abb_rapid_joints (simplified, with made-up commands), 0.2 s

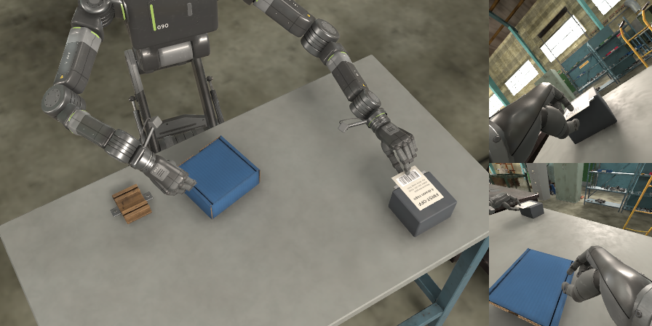R joints 72 33 -53 72 90 -66 15, 606 -115 122, -22 51 -83, 92 39 0, 8, tips 15 30 124, 15 63 125, 6 44 74, -10 40 66, -21 39 59. L joints 57 40 -39 53 4 -15 50, 759 469 87, 70 15 -70, -68 -13 -72, 8, tips 15 -30 124, 15 -64 125, 6 -43 73, -10 -41 66, -21 -39 60. Torso joints 289. Base. Camera 1638 -290 1634, -55 18 -81, 33 95 -1
T_ROB_R: MoveAbsJ [71.8,33.5,-52.6,71.5,89.7,-65.8,15.2], v10, fine, tool0;
T_ROB_R: g_MoveTo 8.1;
T_ROB_R: Set_thumb [15.3,30.1,124.0];
T_ROB_R: Set_index [15.3,62.8,125.3];
T_ROB_R: Set_middle [5.8,43.6,74.1];
T_ROB_R: Set_ring [-9.7,40.4,66.1];
T_ROB_R: Set_little [-20.9,38.7,59.5];
T_ROB_L: MoveAbsJ [57.0,40.2,-39.3,53.3,4.0,-15.4,49.8], v10, fine, tool0;
T_ROB_L: g_MoveTo 8.2;
T_ROB_L: Set_thumb [15.4,-30.4,124.1];
T_ROB_L: Set_index [15.4,-63.9,124.9];
T_ROB_L: Set_middle [6.3,-43.3,73.5];
T_ROB_L: Set_ring [-9.6,-40.7,66.0];
T_ROB_L: Set_little [-21.2,-39.2,59.6];
Set_torso [288.6];
Set_base [0.0,0.0,0.0];

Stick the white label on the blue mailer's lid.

T_ROB_R: MoveAbsJ [71.8,33.5,-52.5,71.7,89.7,-65.8,15.3], v10, fine, tool0;
T_ROB_R: g_MoveTo 8.4;
T_ROB_R: Set_thumb [15.4,29.9,124.0];
T_ROB_R: Set_index [15.1,63.8,124.8];
T_ROB_R: Set_middle [5.7,43.5,74.0];
T_ROB_R: Set_ring [-9.7,40.5,66.2];
T_ROB_R: Set_little [-20.6,38.6,59.4];
T_ROB_L: MoveAbsJ [59.8,38.1,-40.7,47.9,4.6,-12.8,48.8], v150, fine, tool0;
T_ROB_L: g_MoveTo 6.4;
T_ROB_L: Set_thumb [14.4,-30.4,124.1];
T_ROB_L: Set_index [15.4,-64.9,124.9];
T_ROB_L: Set_middle [6.3,-43.3,74.5];
T_ROB_L: Set_ring [-9.7,-39.7,66.0];
T_ROB_L: Set_little [-21.2,-38.2,59.6];
Set_base [0.1,0.0,0.0];
